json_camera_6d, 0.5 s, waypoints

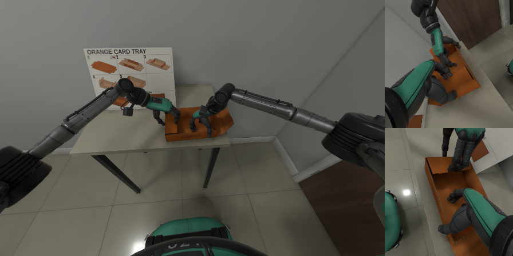R 41 17 594, 9 82 56, -75 -32 58, 73, tips 15 3 124, 24 92 125, 6 90 125, -10 40 66, -21 39 60. L -105 -28 583, 15 62 77, -98 21 2, 42, tips 15 -18 124, 24 -75 126, 6 -75 125, -10 -40 66, -22 -39 60. Camera 490, 1 -65 -76
{"right": {"position": [0.041, 0.017, 0.594], "rotation": [-0.660, 0.473, -0.584, -0.746, -0.318, 0.585], "gripper": 0.073, "thumb": [0.015, 0.003, 0.124], "index": [0.024, 0.092, 0.125], "middle": [0.006, 0.090, 0.125], "ring": [-0.010, 0.040, 0.066], "little": [-0.021, 0.039, 0.060]}, "left": {"position": [-0.105, -0.028, 0.583], "rotation": [0.150, 0.753, -0.641, -0.977, 0.211, 0.020], "gripper": 0.042, "thumb": [0.015, -0.018, 0.124], "index": [0.024, -0.075, 0.126], "middle": [0.006, -0.075, 0.125], "ring": [-0.010, -0.040, 0.066], "little": [-0.022, -0.039, 0.060]}}

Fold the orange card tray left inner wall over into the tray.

{"right": {"position": [0.042, 0.026, 0.602], "rotation": [-0.660, 0.464, -0.591, -0.744, -0.289, 0.603], "gripper": 0.083, "thumb": [0.015, 0.003, 0.124], "index": [0.024, 0.091, 0.125], "middle": [0.006, 0.112, 0.125], "ring": [-0.010, 0.040, 0.066], "little": [-0.021, 0.039, 0.060]}, "left": {"position": [-0.107, -0.019, 0.594], "rotation": [0.151, 0.752, -0.641, -0.977, 0.212, 0.019], "gripper": 0.041, "thumb": [0.015, -0.019, 0.125], "index": [0.024, -0.075, 0.126], "middle": [0.006, -0.075, 0.125], "ring": [-0.010, -0.040, 0.066], "little": [-0.021, -0.039, 0.060]}}
